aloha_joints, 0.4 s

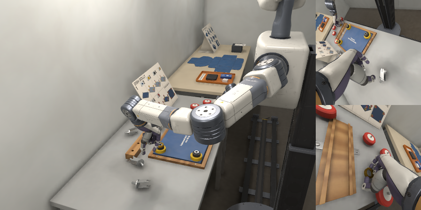R joints -27 45 -12 118 -4 -63 72, 350 -367 -4, -1 0 -100, 85 -53 0, 17, tips 17 25 106, 17 70 107, 6 44 67, -10 40 60, -21 41 54. L joints 66 64 -74 87 103 -85 -95, 492 379 184, 11 22 -97, 41 88 25, 28, tips 15 -17 124, 15 -76 125, 6 -44 74, -10 -40 66, -21 -39 59. Torso joints 799. Base. Camera 88 1218 847, 35 -83 -44, -93 -37 -4
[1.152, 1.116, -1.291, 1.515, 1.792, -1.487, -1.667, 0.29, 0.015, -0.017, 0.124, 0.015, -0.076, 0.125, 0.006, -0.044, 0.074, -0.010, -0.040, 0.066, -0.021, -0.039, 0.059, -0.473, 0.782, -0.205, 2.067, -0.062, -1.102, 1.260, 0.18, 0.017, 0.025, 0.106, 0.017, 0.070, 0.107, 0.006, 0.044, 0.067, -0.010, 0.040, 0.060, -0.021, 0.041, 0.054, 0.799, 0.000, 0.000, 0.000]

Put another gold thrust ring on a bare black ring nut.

[1.152, 1.117, -1.291, 1.516, 1.792, -1.486, -1.667, 0.29, 0.015, -0.017, 0.124, 0.015, -0.076, 0.125, 0.006, -0.044, 0.074, -0.010, -0.040, 0.066, -0.021, -0.039, 0.059, -0.489, 0.810, -0.177, 2.140, -0.028, -1.153, 1.249, 0.03, 0.017, 0.030, 0.104, 0.018, 0.064, 0.105, 0.006, 0.045, 0.064, -0.010, 0.041, 0.057, -0.021, 0.042, 0.051, 0.799, 0.000, 0.000, 0.000]
